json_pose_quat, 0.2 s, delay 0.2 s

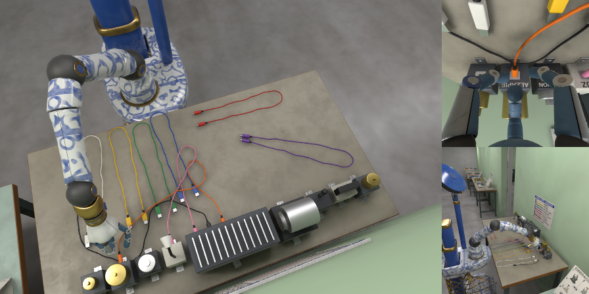R 681 -199 68, 55 1 -84, 41 87 28, 33, tips 0 -20 141, 29 17 147, 17 -10 95. Base. Camera 859 55 1086, -37 15 -92, 33 94 2
{"arm": {"position": [0.681, -0.199, 0.068], "rotation": [0.275, 0.243, 0.927, 0.079], "gripper": 0.033, "thumb": [0.000, -0.020, 0.141], "index": [0.029, 0.017, 0.147], "middle": [0.017, -0.010, 0.095]}, "base": [0.000, 0.000, 0.000]}

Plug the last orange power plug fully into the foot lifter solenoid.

{"arm": {"position": [0.627, -0.199, 0.105], "rotation": [0.274, 0.242, 0.927, 0.080], "gripper": 0.034, "thumb": [0.000, -0.021, 0.141], "middle": [0.017, -0.011, 0.095]}}
